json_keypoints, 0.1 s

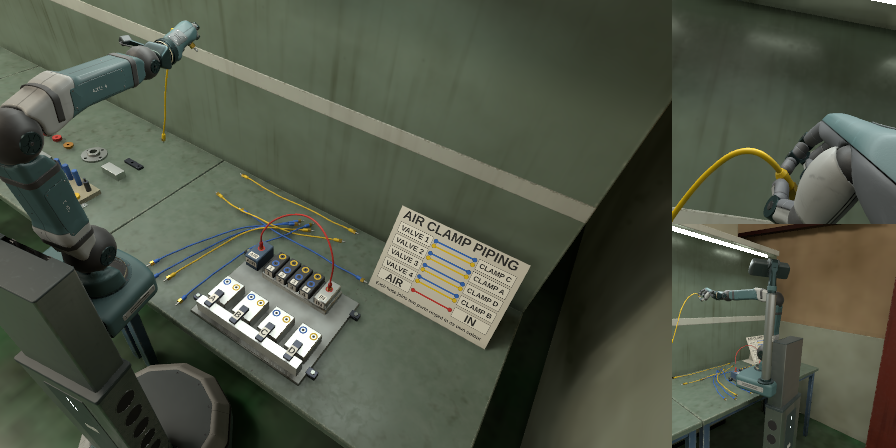R 603 68 661, 74 38 -55, 67 -39 64, 1, tips 18 35 106, 18 57 108, 7 45 63. Base. Camera -357 -746 1156, 68 23 -70, 39 -92 9
{"arm": {"points": [513.8, 22.4, 727.5, 595.9, 71.6, 654.4, 610.1, 63.4, 667.9], "thumb": [17.7, 34.7, 105.8], "index": [18.5, 56.8, 107.6], "middle": [6.7, 45.3, 62.6]}, "base": [0.0, 0.0, 0.000]}

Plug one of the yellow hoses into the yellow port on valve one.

{"arm": {"points": [510.0, 22.5, 728.7, 592.8, 71.5, 656.3, 606.2, 63.8, 669.0], "thumb": [19.7, 43.7, 101.8], "index": [20.1, 47.8, 102.6], "middle": [6.7, 45.2, 62.7]}, "base": [-29.5, 0.0, 0.000]}
